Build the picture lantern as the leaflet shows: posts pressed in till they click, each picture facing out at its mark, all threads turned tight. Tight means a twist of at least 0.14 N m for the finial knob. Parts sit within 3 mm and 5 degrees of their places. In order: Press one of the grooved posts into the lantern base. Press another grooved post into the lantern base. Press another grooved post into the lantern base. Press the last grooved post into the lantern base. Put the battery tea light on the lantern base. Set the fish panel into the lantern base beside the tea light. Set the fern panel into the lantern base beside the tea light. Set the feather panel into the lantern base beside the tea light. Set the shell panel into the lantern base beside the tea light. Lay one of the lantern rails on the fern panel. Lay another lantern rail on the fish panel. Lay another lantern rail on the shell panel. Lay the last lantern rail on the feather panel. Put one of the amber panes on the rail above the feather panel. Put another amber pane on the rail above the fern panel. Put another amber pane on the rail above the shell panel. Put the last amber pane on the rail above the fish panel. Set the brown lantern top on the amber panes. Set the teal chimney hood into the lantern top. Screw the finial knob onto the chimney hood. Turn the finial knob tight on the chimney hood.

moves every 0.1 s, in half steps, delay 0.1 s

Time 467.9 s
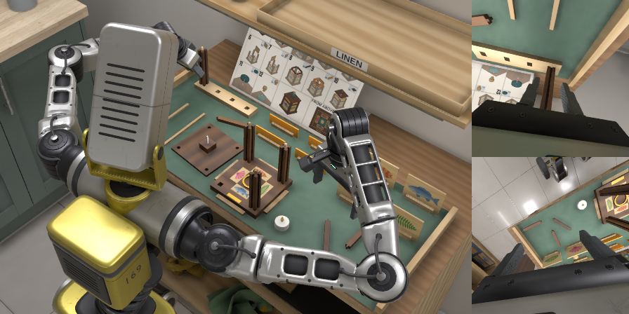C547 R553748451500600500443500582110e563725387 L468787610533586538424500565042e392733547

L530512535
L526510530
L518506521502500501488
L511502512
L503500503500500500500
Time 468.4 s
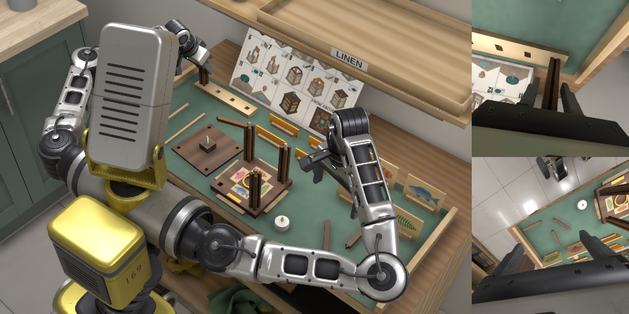C547 R553748451500600500443500582110e563725387 L475791618532587538424500565040e405735548

hold
L499500502500500500470
hold
hold
hold
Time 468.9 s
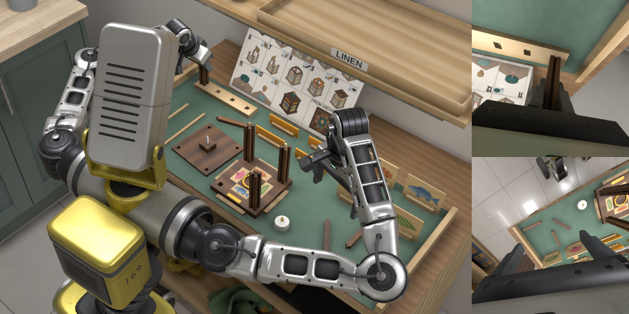C547 R553748451500600500443500582110e563725387 L476791618532587538424500565022e406736548

L501498498
L501484498
L499468497
L502464482
L508470463
L512478430
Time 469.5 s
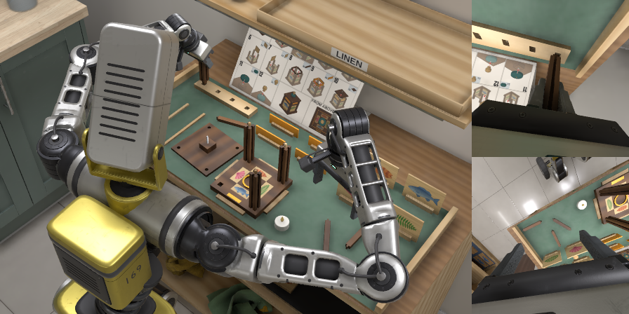C547 R553748451500600500443500582110e563725387 L476785616533587538424500565022e404733548

L518484401e459472497
L522486383e462468494
L524488375e475472494
L525490373
L525490373
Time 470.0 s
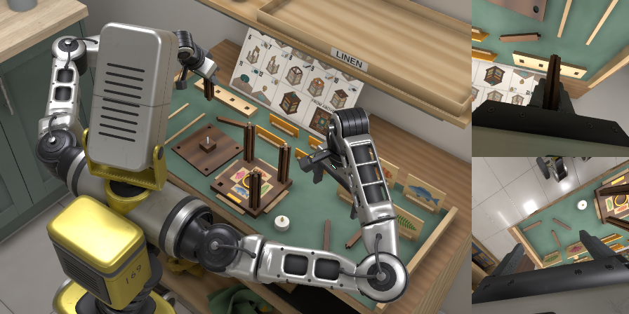C547 R553749451500600500443500582110e563725387 L482780587533586539424500565022e395726547

L525490373499502497500
L524490375
L522492375500500500500e532476498
L520492374e546472496
L515498372e552478496
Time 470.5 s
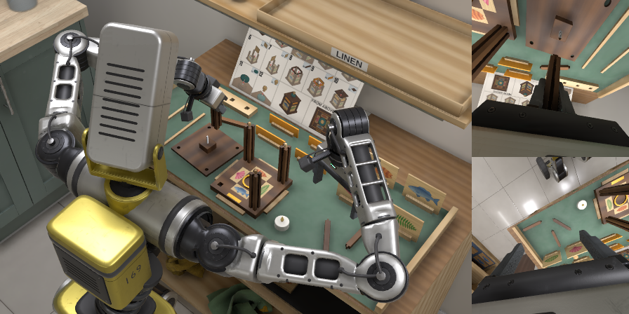C547 R553748451500600500443500582110e563725387 L488778553534586539424500565022e398721546

L510502373e559482494
L509504377497500501500e571482490
L507506384e577482483
L505510403e571490483
L503514427
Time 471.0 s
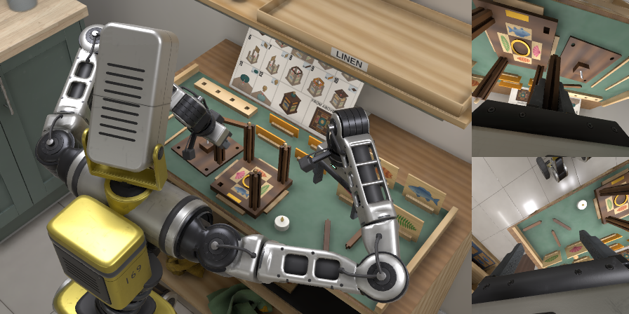C547 R553748451500600500443500582110e563725387 L490778520533586538424500565022e415716544

L504518457
L503522478
hold
L498504499
hold
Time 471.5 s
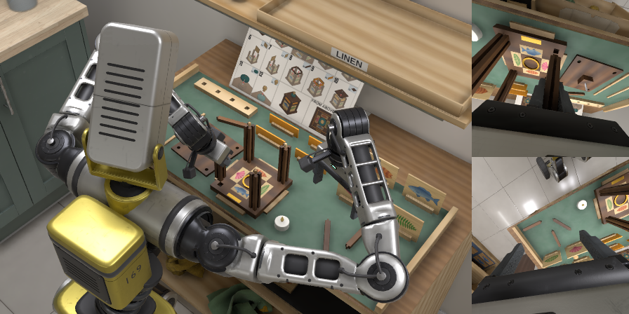C547 R553748451500600500443500582110e563725387 L491783511533586538424500565022e425717541

L500500500
hold
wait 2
L502514501
L502526501
L502524501
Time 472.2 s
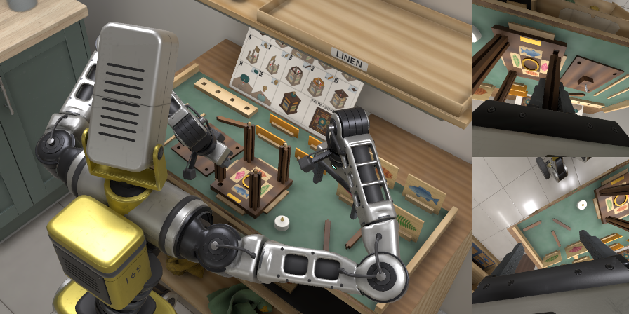C547 R553748451500600500443500582110e563725387 L491785511533587538424500565022e426719542

L500518500
L500516500
L500514500
hold
hold
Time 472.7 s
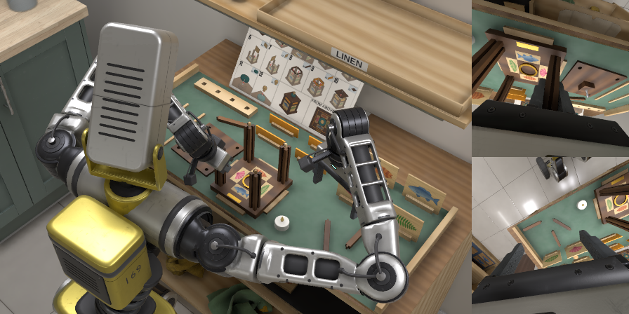C547 R553748451500600500443500582110e563725387 L491789511533587538424500565022e427721542

L500500500500500500500
hold
L500502500
L500512500
L500526500
L500534500
L500542500
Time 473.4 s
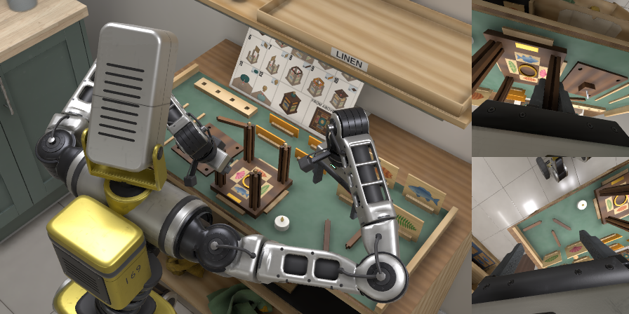C547 R553748451500600500443500582110e563724387 L491790511533586539424500565022e427722542

L501538498
hold
hold
R494522513500492500460 L500520500e505502497
R481544525500480500460 L500506500497500503520
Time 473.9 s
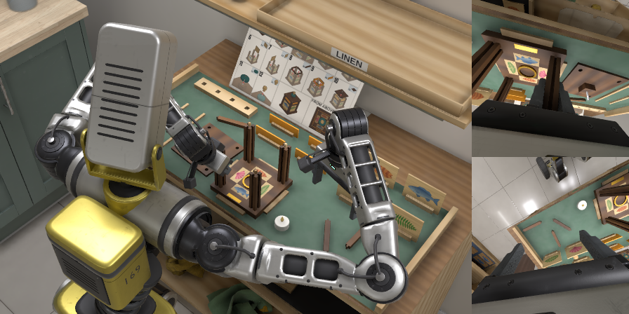C547 R552749451500600500442500582108e563725387 L491791512534586539424500565022e427723542

R467568537500468500467 L501504498
R455586546500460500500 L499502497
R450596549500454500500 L490494486
R450598549500454500500e513510551 L477482474
R448598548502454501500e510510558 L470476465
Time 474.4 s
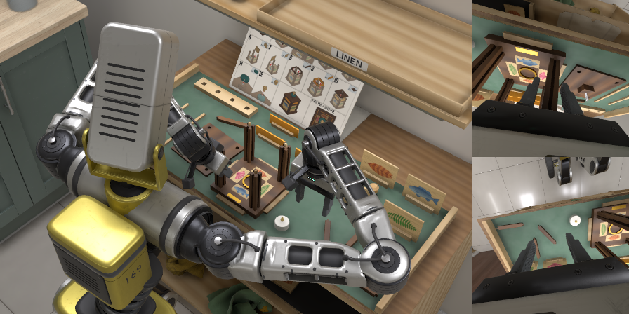C547 R542771462500600500418501557060e566727394 L489790509533587538424500565042e427722542

R450596549502454501500e510518566 L466476468499500502500
R456586544502460501500e505520567 L460474481494498506500
R463572536502468501500 L450468498488498511500
R472550527500476500500 L431460519479498518500
R484532518500484500500 L413450533475498523500
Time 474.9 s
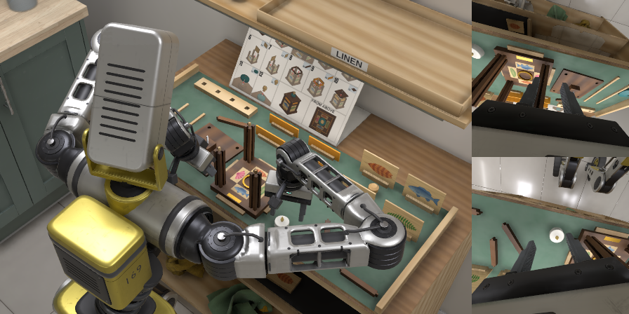C547 R530793473500600500403500524060e568732411 L477782505527591533424500565042e422717542

R492518510 L403448538473500525500
L399448538474500521500
R500500500 L399450538477500520500e365506483
L400454536479502518500
L410460529482502515500
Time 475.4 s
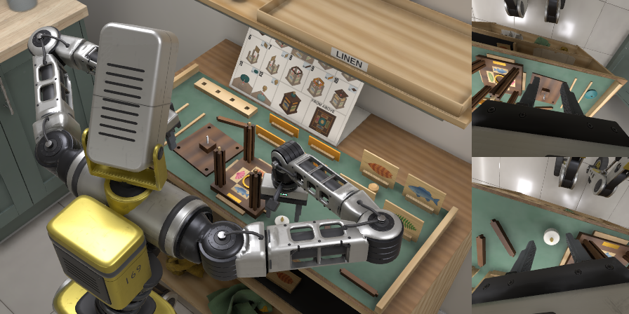C547 R528796475500600500402500519060e568733415 L451768515509599510424500565042e386716543

L424466526486500512500
L445476520491500510500
L464484513493500508500
L483492507
hold
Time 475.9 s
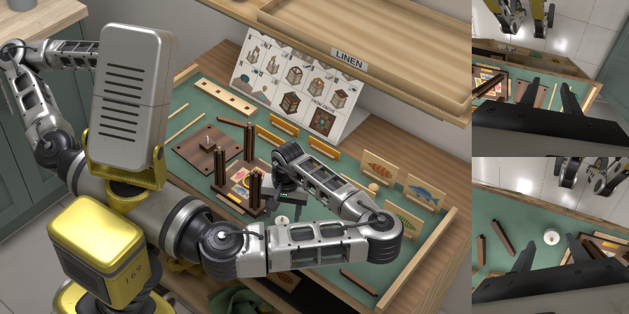C547 R528796475500600500402500519060e568733415 L435761520500600500424500565042e367721537

hold
R501512509500498500500
R501524517
R500534513
R501536504
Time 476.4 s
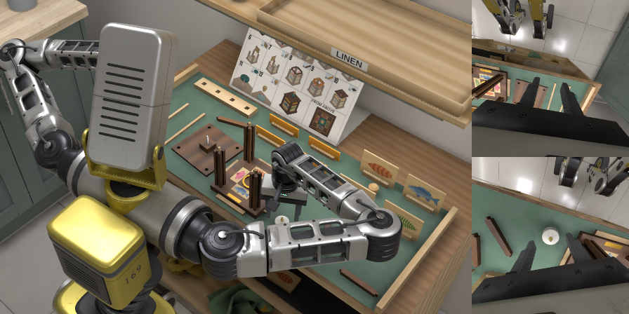C547 R528800477500600500402500518060e568735417 L435761520500600500424500565042e367721537

R500536500
R500530500500500500486
R500516500
hold
hold
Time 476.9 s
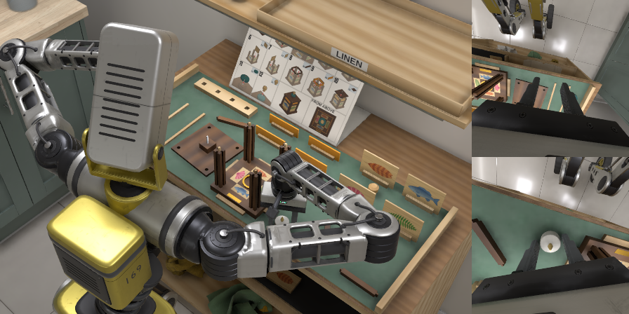C547 R528807477500600500402500518046e568738418 L435761520500600500424500565042e367721537

R500500500500500500488
hold
R500498500
R503482499
R506464500501502503500
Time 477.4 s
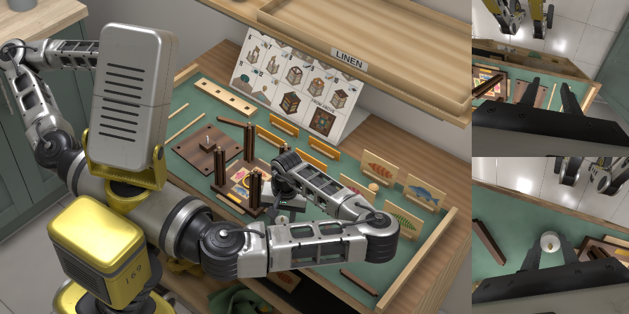C547 R528806477500600500402500518036e568738418 L435761520500600500424500565042e367721537

R515452507501510504500
R520446515500516506500
R513446530500520506500e497472509
R499448542500524506500 Le498498499
R480456554499526504500
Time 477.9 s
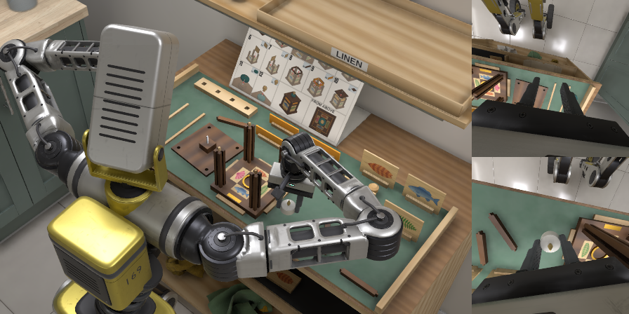C547 R532793482495600501405495531036e568733417 L435761520500600500424500565042e367721537

R465466562499526502500 L500500500
R447478571499528497500
R434484579498530493500
R429494576498528493500
R436500565499526496500
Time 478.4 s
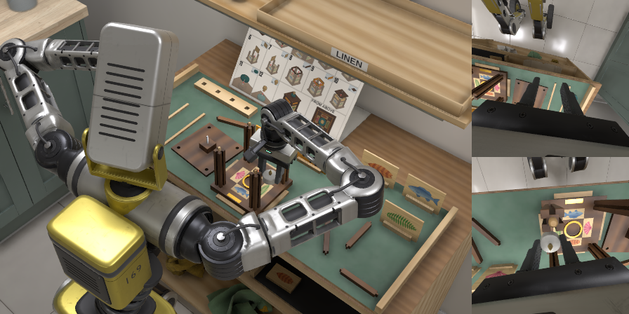C547 R518785501497600500416498555036e562727438 L435761520500600500424500565042e367721537

R455508548501518496500
R470516532501512498500
R485530514
R494540504
R500540500
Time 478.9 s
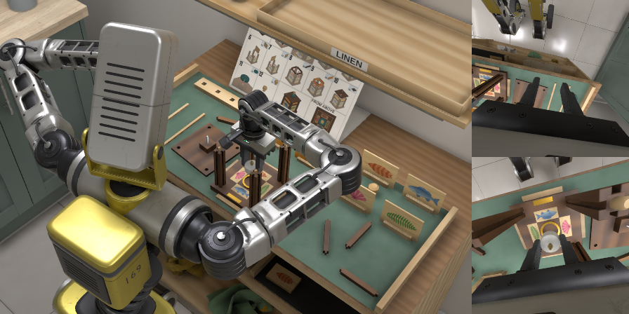C547 R509790510499600500424500565036e553728453 L435761520500600500424500565042e367721537

R502534501
R500518500
R501506498
hold
hold
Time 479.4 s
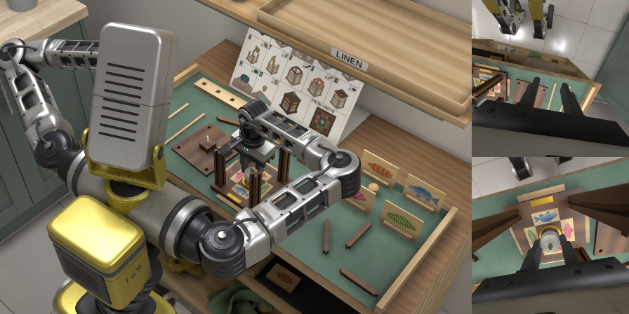C547 R509796510499600500424499565036e553731454 L435761520500600500424500565042e367721537

hold
R500512500
R500524500
R500526500
R500520500501500498500
R500516500
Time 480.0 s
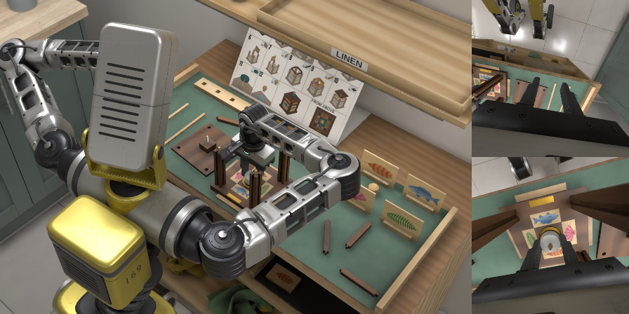C547 R509800510499600500424499565036e553733454 L435761520500600500424500565042e367721537

R498512499
R500506500
hold
hold
R500502500500500500517
hold
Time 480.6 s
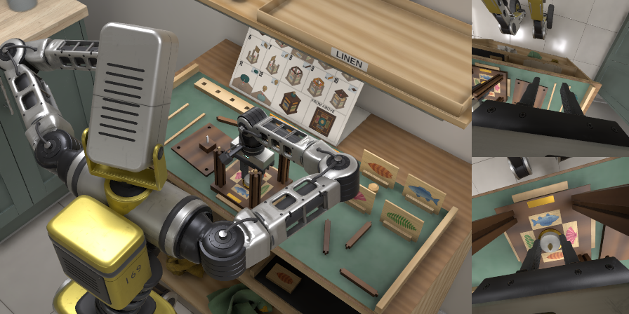C547 R509802510500600500424500565036e553735454 L435761520500600500424500565042e367721537

R500502500
hold
R500488500
R500468500
R500448500
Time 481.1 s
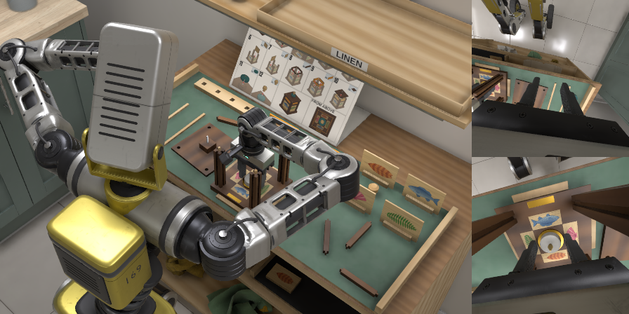C547 R509802510500600500424500565053e553734454 L435761520500600500424500565042e367721537

R500438500
R500434500
R500434500
R500440500
R500454500
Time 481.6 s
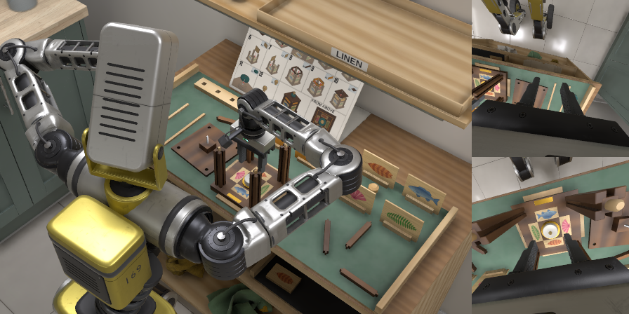C547 R509786510500600501424500565053e553727453 L435761520500600500424500565042e367721537

R500474500
R500490500
hold
hold
B500500501
B500500509
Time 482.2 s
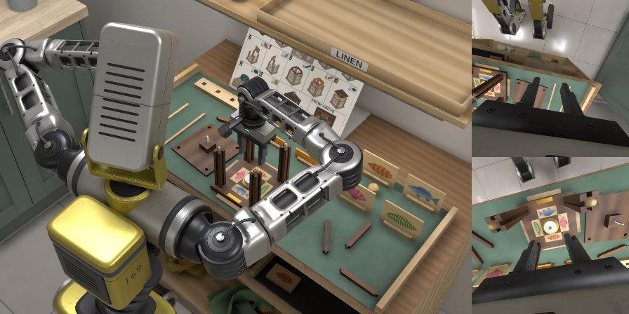C547 R509779510500600500424500565053e553724452 L435761520500600500424500565042e367721537

B500500525
B500500542
R497500501 L497500501 B500500555
L498500499 B500500563
L498500499 B500500565
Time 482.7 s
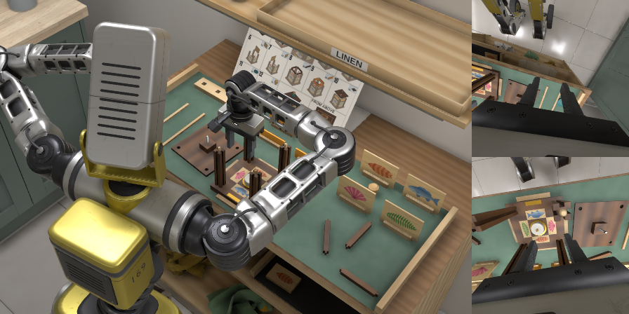C547 R500779517500600500417500556053e550724465 L425761519500600500417500556042e355721527

B500500562
B500500553
B500500540
B500500524
L502500501
